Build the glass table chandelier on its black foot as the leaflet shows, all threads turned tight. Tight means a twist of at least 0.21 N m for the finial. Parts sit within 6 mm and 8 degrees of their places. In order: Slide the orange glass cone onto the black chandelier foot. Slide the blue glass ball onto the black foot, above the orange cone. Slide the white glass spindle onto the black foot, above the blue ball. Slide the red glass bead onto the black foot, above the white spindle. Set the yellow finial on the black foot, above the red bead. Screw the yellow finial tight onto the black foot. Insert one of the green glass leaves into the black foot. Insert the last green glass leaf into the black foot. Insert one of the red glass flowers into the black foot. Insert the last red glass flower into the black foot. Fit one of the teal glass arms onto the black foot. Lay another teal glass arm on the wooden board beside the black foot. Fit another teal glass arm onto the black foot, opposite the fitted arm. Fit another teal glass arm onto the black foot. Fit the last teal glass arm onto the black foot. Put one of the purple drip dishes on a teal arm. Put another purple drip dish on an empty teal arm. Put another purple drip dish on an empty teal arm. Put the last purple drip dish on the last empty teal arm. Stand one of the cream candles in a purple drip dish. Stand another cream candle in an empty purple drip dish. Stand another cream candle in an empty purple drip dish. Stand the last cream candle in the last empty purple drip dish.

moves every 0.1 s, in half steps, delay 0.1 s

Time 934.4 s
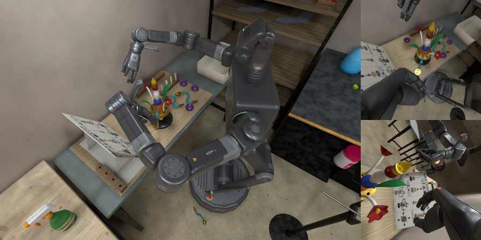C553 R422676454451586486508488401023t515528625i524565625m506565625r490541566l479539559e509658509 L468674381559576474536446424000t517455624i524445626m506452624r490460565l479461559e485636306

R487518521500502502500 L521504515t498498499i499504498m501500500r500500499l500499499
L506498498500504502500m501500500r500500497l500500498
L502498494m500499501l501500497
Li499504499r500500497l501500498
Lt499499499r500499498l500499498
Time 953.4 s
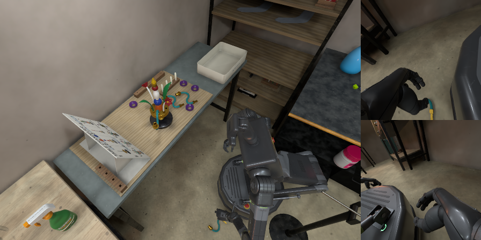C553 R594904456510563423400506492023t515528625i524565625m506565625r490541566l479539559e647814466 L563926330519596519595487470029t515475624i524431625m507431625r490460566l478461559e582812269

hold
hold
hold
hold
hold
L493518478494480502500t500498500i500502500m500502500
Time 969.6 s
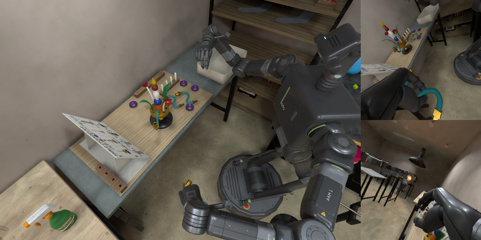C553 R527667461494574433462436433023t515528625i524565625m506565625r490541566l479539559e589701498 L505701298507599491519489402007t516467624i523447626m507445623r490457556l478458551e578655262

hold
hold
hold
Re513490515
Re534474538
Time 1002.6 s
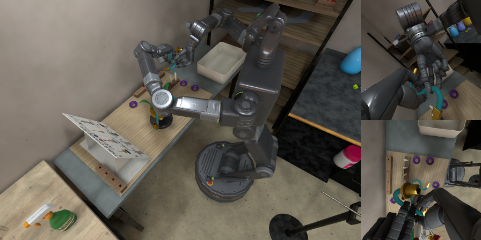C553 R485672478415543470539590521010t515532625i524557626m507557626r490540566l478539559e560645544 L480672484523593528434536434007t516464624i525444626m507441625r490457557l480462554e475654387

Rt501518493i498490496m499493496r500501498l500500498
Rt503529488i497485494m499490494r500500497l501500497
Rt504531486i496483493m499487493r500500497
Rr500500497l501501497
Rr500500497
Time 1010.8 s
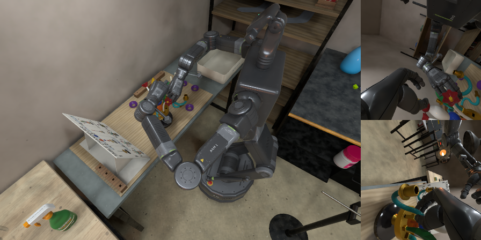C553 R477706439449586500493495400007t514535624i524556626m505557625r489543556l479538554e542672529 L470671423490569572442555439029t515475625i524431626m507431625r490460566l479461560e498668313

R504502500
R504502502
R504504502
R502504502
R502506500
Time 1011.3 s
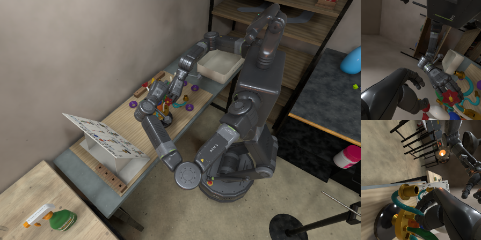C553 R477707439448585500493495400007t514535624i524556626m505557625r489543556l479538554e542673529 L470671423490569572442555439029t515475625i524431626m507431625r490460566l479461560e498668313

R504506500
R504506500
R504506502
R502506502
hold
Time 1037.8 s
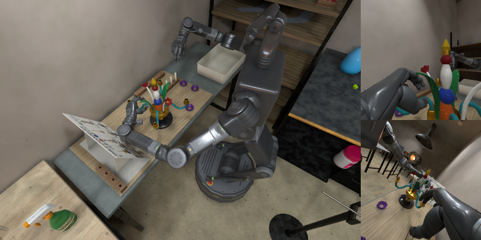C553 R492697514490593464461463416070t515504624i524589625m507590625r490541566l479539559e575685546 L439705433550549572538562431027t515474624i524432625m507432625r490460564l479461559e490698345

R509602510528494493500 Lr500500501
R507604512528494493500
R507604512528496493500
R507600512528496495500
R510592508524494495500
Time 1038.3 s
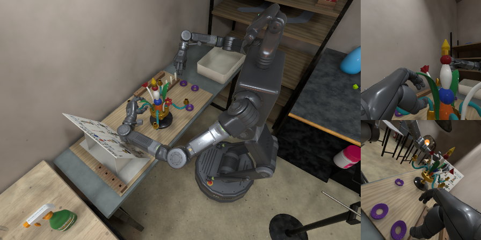C553 R494724518498599488464488408070t515504624i524589625m507590625r490541566l479539559e576690544 L439705433550549572538562431026t515474624i524433625m507432625r490460566l479461560e490698345

R508576506520494497500
R504546504514498499500
hold
hold
hold
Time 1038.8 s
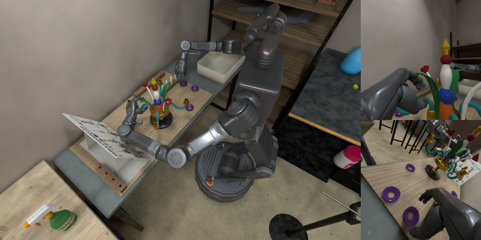C553 R495738520500600500466500406070t515504624i524589625m507590625r490541566l479539559e576692542 L439705433550549572538562431026t515474624i524433625m507432625r490460566l479461560e490698345

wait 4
R502498500
R504498502
hold
hold
hold
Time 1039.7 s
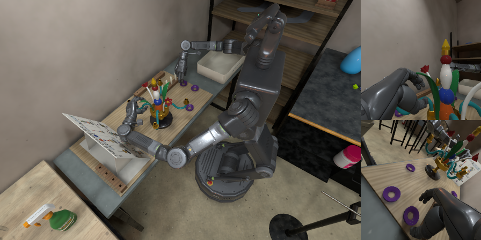C553 R495738520500600500466500406070t515504624i524589625m507590625r490541566l479539559e576692543 L439705433550549572538562431026t515474624i524433625m507432625r490460566l479461560e490698345

R502530500
R502558500
R504558500
R502536500500500500500
R502516500
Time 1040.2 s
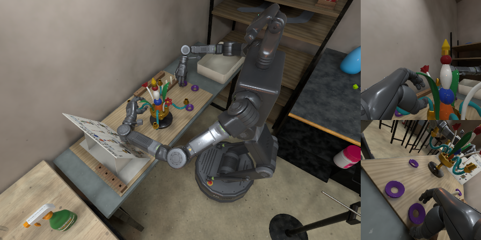C553 R495748521500600500466500406070t515504624i524589625m507590625r490541566l479539559e576696540 L439705433550549572538562431026t515474624i524433625m507432625r490460566l479461560e490698345

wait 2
R502498498
hold
Rt500505500i500494500m500495500
hold
Ri500495500m500495500
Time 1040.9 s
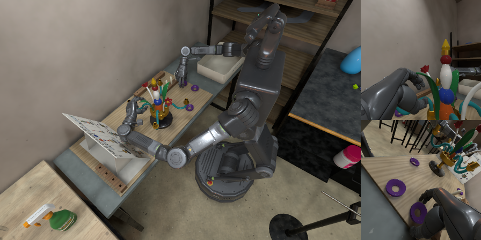C553 R495749521500600500466500406061t515508625i524584625m507585625r490541566l479539559e576696540 L439705433550549572538562431026t515474624i524433625m507432625r490460566l479461560e490698345

Rt500504500i500495500m500495500
Rt500504500i500495500m500495500
Rt500504500i500495500m500495500
Rt500504500i500495500m500495500
Rt500504500i500495500m500495500
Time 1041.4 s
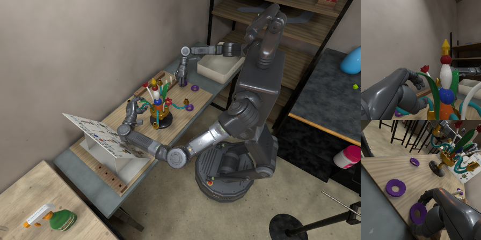C553 R495749521500600500466500406052t515512625i524579625m507579625r490541566l479539559e576696540 L439705433550549572538562431026t515474624i524433625m507432625r490460566l479461560e490698345

Rt500501500i500499500m499500500
Rt500506500i499499500m500499500r500500499l500501499
Rt501511499i499497500m500497499r500500497l501501498
Rt501512499i499495500m500495499l501501497
Rt501512498i500493499m500493498r500500497
Ri500492499r500500497l500500498
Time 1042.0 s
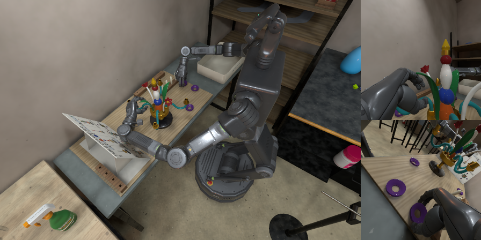C553 R495749521500600500466500406049t515514624i524577626m506578625r490541562l479540556e576696540 L439705433550549572538562431026t515474624i524433625m507432625r490460566l479461560e490698345

Rm500493499l500500498
Rt500512499r500500497l500500498
hold
R502494500t500513499i499494499r500501497l500501498
R502476500
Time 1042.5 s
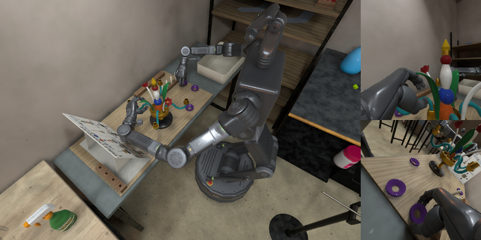C553 R495749521500600500466500406049t515513624i524577625m506578625r490541559l479540554e576696540 L439705433550549572538562431026t515474624i524433625m507432625r490460566l479461560e490698345

R500454498e497478512
R494426494500498500500r500501498l500501498
R489408485498496498500
R477402473498494498500
R468408462498492498500
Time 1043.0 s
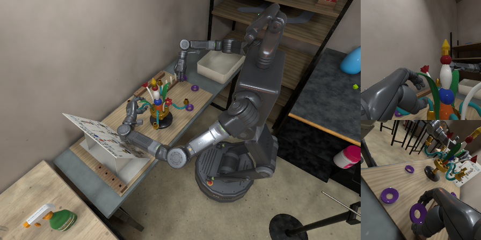C553 R493731518501600499468500405049t515513624i524577625m506578625r490542556l478542551e573690543 L439705433550549572538562431026t515474624i524433625m507432625r490460566l479461560e490698345

R458414454498492498500
R453420448498494498500
R449426441498494500500
R449432439498494500500
R445434437498492500500
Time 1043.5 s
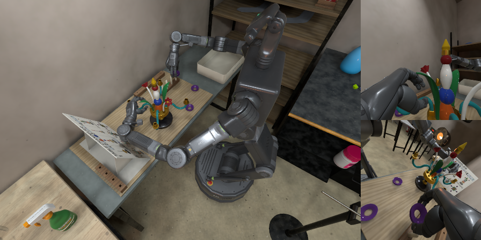C553 R480711504502600498474498403049t515513624i524577625m506578625r490542556l478542551e555683537 L439705433550549572538562431026t515474624i524433625m507432625r490460566l479461560e490698345

R443440437498492498500
R439448433498494498500e422456450
R437454431498494500500
R439460435500494500500
R447472441500496500500
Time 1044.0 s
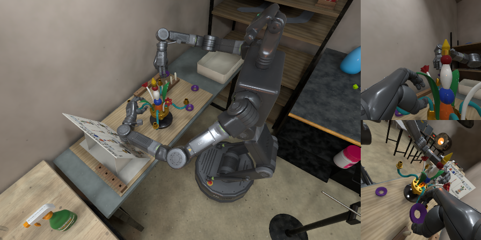C553 R464698487504600497481497402049t515513624i524577625m506578625r490542556l478542551e536672523 L439705433550549572538562431026t515474624i524433625m507432625r490460566l479461560e490698345

R464490458
R481508479
R494510496
R502504500
hold
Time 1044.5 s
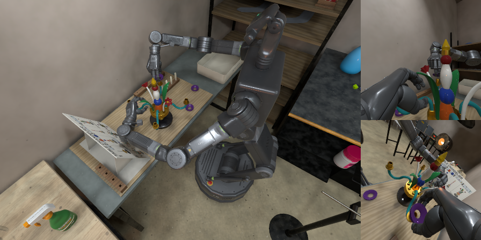C553 R458699481504600497481497402049t515513624i524577625m506578625r490542556l478542551e531670517 L439705433550549572538562431026t515474624i524433625m507432625r490460566l479461560e490698345

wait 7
R504498502
hold
hold
R504496502
hold
hold
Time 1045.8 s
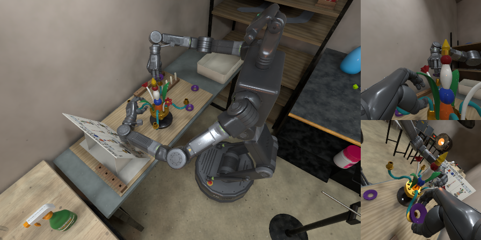C553 R458699481504600497481497402049t515513624i524577625m506578625r490542556l478542551e531671517 L439705433550549572538562431026t515474624i524433625m507432625r490460566l479461560e490698345

R504506502498500502500
R506512502496500504500
R506512502
R504506500
R502504500
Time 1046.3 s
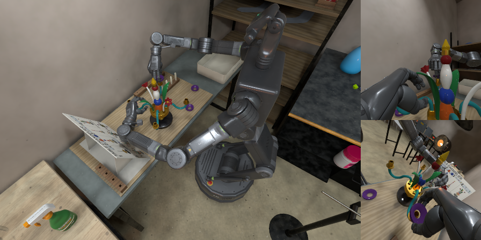C553 R459701481502600495481495402049t515513624i524577625m506578625r490542556l478542551e532673518 L439705433550549572538562431026t515474624i524433625m507432625r490460566l479461560e490698345

hold
R502504500
R504506500
R504510500
R504512500
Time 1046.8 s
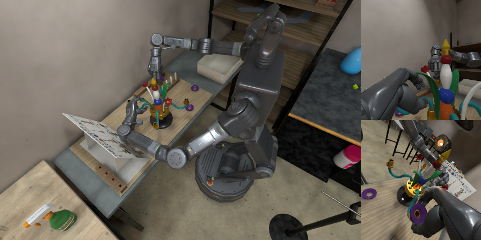C553 R458703481502600495481495402049t515513624i524577625m506578625r490542556l478542551e532674517 L439705433550549572538562431026t515474624i524433625m507432625r490460566l479461560e490698345

R504514500
R504516500
R504516500
R502514500
R502508500
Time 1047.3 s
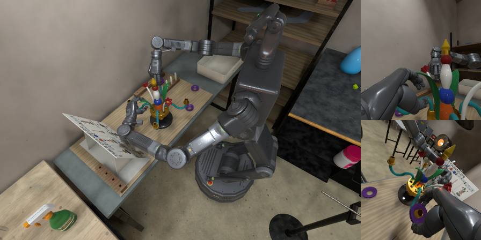C553 R458708481503600495481495402049t515513624i524577625m506578625r490542556l478542551e533676517 L439705433550549572538562431026t515474624i524433625m507432625r490460566l479461560e490698345

hold
hold
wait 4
Rt501508499i499496499m500496499
R504496502t500502500i500499500m500499500
R504494502t500499500i500501500m500501500
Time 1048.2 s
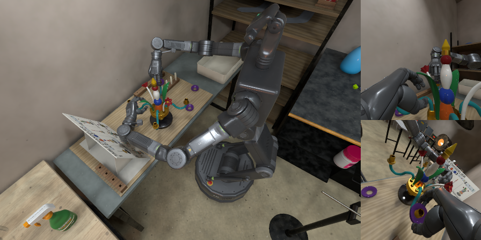C553 R458708481503600495481495402050t515512624i524577625m506578625r490542556l478542551e533676517 L439705433550549572538562431026t515474624i524433625m507432625r490460566l479461560e490698345

R504492500t500499500i500501500m500502500
R502478500t500498500i500502500m500502500
R502462502t500498500i500503500m500503500
R508454504t500494500i500508500m500507500r500499502l500499501
R518460507t500493500i500510500m500509500r500497503l501497503
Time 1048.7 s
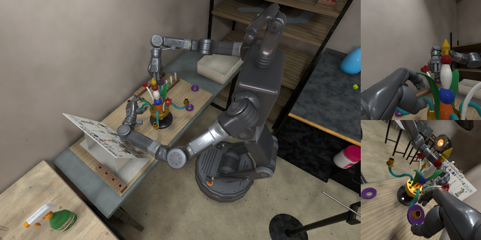C553 R459702481502600495481495402058t515509625i524582625m507583625r490542556l478541551e532674518 L439705433550549572538562431026t515474624i524433625m507432625r490460566l479461560e490698345

R539484514500498500500r500499506l501498505
R561510519500494500500r500499504e544522546
R579536526502492502500r500500503l500500502e561538555
R589548531502490502500r500500502l500500502
R588558533502490500500r500500502
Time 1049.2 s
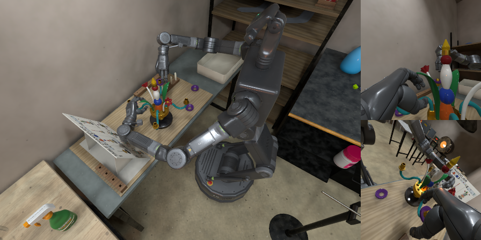C553 R474705486501600496486496401071t515504624i524589625m507589625r490540562l478539556e545680529 L439705433550549572538562431026t515474624i524433625m507432625r490460566l479461560e490697345

R584564534502490500500r500500502
R580566536502490500500r500500502l500500502
R578564538502490500500r500500502
R580562540502490500500
R582560540502490502500l501500501
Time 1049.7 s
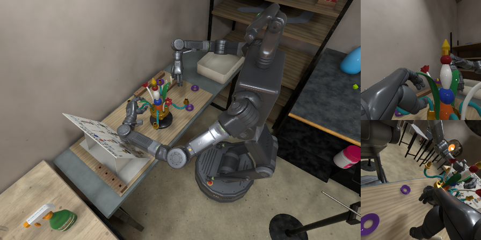C553 R494722496501600498495498400071t515504624i524589625m507589625r490540565l478539559e565690539 L439705433550549572538562431026t515474624i524433625m507432625r490460566l479461560e490697345

R584560540502490502500
R582556540502492500500
R574550536
R562540531
R539524518
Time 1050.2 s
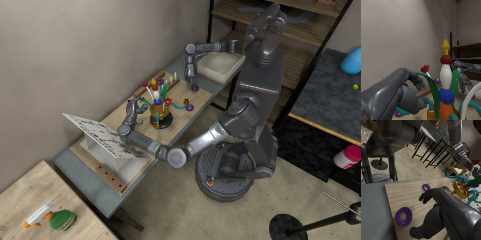C553 R514737506500600500500500400071t515504624i524589625m507589625r490540566l479539559e585692544 L439705433550549572538562431026t515474624i524433625m507432625r490460566l479461560e490697345

hold
hold
hold
hold
hold
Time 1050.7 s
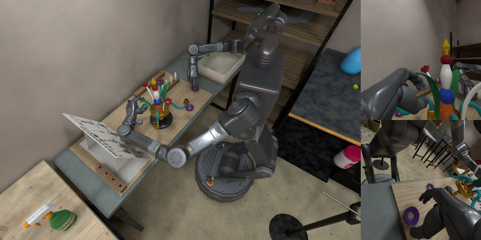C553 R516738507500600500500500400071t515504624i524589625m507589625r490540566l479539559e587692545 L439705433550549572538562431026t515474624i524433625m507432625r490460566l479461560e490697346

hold
hold
R502498500
R500498498
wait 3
R502530500
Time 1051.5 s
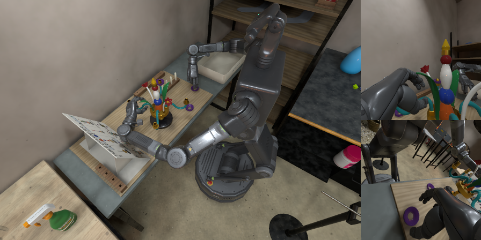C553 R515738507500600500500500400071t515504624i524589625m507589625r490540566l479539559e587692545 L439705433550549572538562431026t515474624i524433625m507432625r490460566l479461560e490697346

R502558500e500514494
R502558498
R500538500502500502500
R500516498
R502504498
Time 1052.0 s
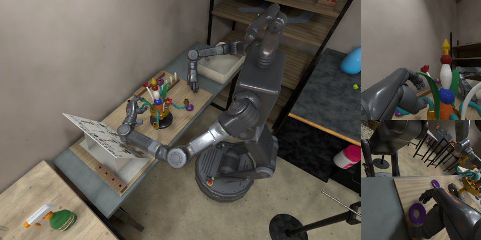C553 R515749507500600500500500400071t515504624i524589625m507589625r490540566l479539559e587695543 L439705433550549572538562431026t515474624i524433625m507432625r490460566l479461560e490698345

hold
hold
hold
Rt500505500i500495500m500495500
hold
Ri500495500m500495500
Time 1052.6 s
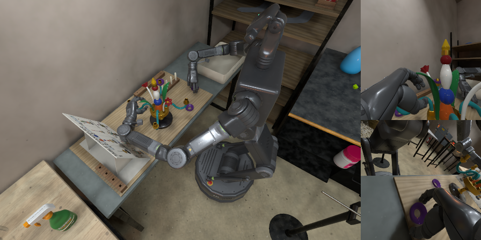C553 R515749507500600500500500400064t515507624i524586625m507586625r490540566l479539559e587695543 L439705433550549572538562431026t515474624i524433625m507432625r490460566l479461560e490698345

Rt500504500i500495500m500495500
Rt500504500i500495500m500495500
Rt500504500i500495500m500495500
Rt500504500i500495500m500495500
Rt500504500i500495500m500495500
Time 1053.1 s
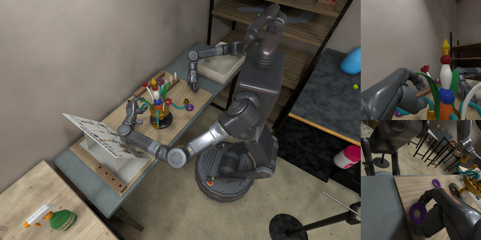C553 R515749507500600500500500400052t515512624i524578625m506578626r490540566l479539559e587695543 L439705433550549572538562431026t515474624i524433625m507432625r490460566l479461560e490698345

Rt500499500i499500500m500499500
Rt500505500i499499500m500498499
Rt501510499i499497500m500497499r500500498l500500498
Rt501513499i500495500m500495499r500500497
Ri500494499l501500497
Rt500512499i500492499m500493499r500500497
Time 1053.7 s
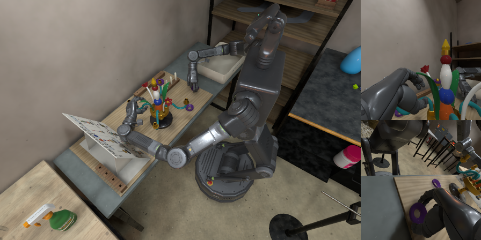C553 R515749507500600500500500400049t515514624i524578626m506578625r491540563l479539557e587695543 L439705433550549572538562431026t515474624i524433625m507432625r490460566l479461560e490698345

Rr500500497l501500497
hold
Rr499500497l500500498
Rt501513498l500500498
Rr500501497
hold
Rl500501499
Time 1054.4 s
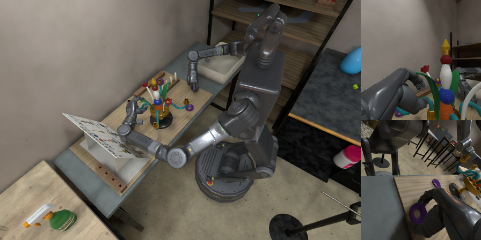C553 R515749507500600500500500400049t515513624i524577625m507577626r491540558l479539553e587695543 L439705433550549572538562431026t515474624i524433625m507432625r490460566l479461560e490698345

hold
Rr499501499l500501499
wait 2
R502476498t502513499r500502499l500501499
R500452496
R499428486
R495414474
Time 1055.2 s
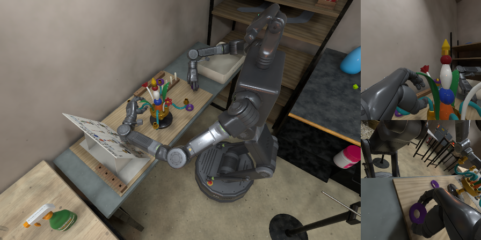C553 R515741505499600500500500400049t516513624i524577625m507577626r490543556l478541551e586693545 L439705433550549572538562431026t515474624i524433625m507432625r490460566l479461560e490698345

R494408460500498500500
R491408447
R487418433500496500500
R486426421500494500500
R484436413500492500500
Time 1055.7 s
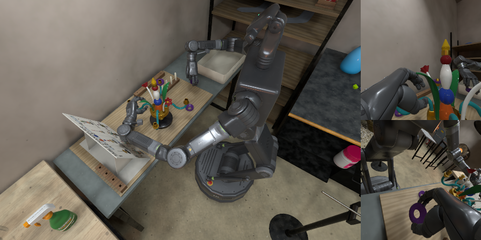C553 R512721493499600501503501400049t516513624i524577625m507577626r490543556l478541551e576690544 L439705433550549572538562431026t515474624i524433625m507432625r490460566l479461560e490698345

R485442409500492500500
R485448407500492502500
R485450405500494502500
R483452405500494500500e420484460
R481454403500494500500
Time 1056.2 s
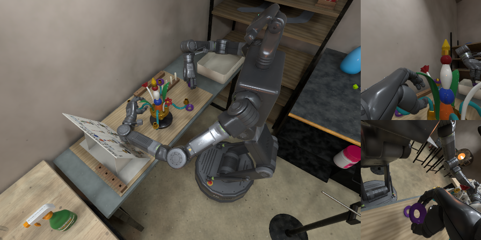C553 R507706467499600501510501400049t516513624i524577625m507577626r490543556l478541551e556688535 L439705433550549572538562431026t515474624i524433625m507432625r490460566l479461560e490698345

R477458403500492502500
R475462405500492502500
R475466411500494502500
R478476419500496502500
R485494443
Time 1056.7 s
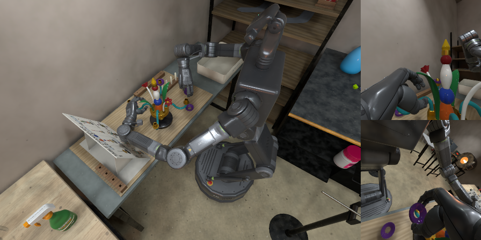C553 R500697443498600502516502401049t516513624i524577625m507577626r490543556l478541551e537683519 L439705432550549572538562431026t515474624i524433625m507432625r490460566l479461560e490698345

R494510470
R499510490
hold
Rt500513499i499493499
hold
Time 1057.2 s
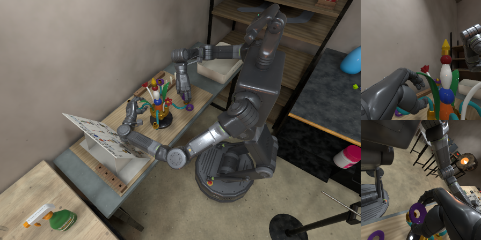C553 R499699438498600501516502401049t516513624i524577625m507577626r490543556l478541551e535683516 L439705433550549572538562431026t515474624i524433625m507432625r490460566l479461560e490698345

hold
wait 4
R504498502
hold
R504498502
R504498502
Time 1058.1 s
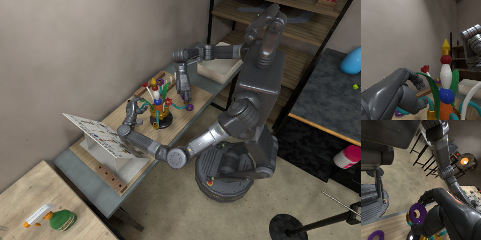C553 R499699439497600501516502401049t515513625i524577625m507577626r490543556l478541551e535683516 L439705433550549572538562431026t515474624i524433625m507432625r490460566l479461560e490698345

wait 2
R504506500502498502500
R504514500504498504500
R504512500502500504500
R502506502
R502504502
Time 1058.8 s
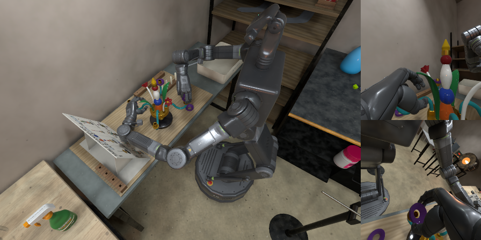C553 R499701439495600503516504401049t515513625i524577625m507577626r490543556l478541551e536684517 L439705433550549572538562431026t515474624i524433625m507432625r490460566l479461560e490698345

R502504502
R502504500
R502506500
R502510500
R502514502
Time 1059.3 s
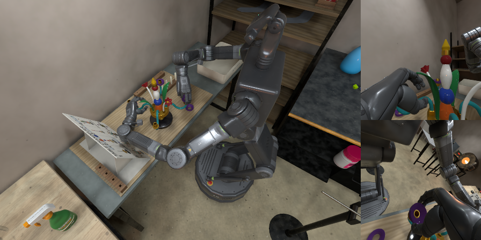C553 R499703439495600503516503401049t515513625i524577625m507577626r490543556l478541551e536686517 L439705433550549572538562431026t515474624i524433625m507432625r490460566l479461560e490698345

R502514502
R502514502
R502516500
R502514500
R502508502
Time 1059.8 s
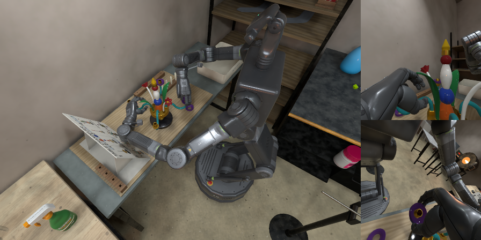C553 R499708439495600503516503401049t515513625i524577625m507577626r490543556l478541551e538688517 L439705433550549572538562431026t515474624i524433625m507432625r490460566l479461560e490698345

hold
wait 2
Rt500507499i499497499m500497499
R504498502t500499500i500499500m500499500
R504496500i500501500m500501500
R504492500t500499500i500502500m500502500
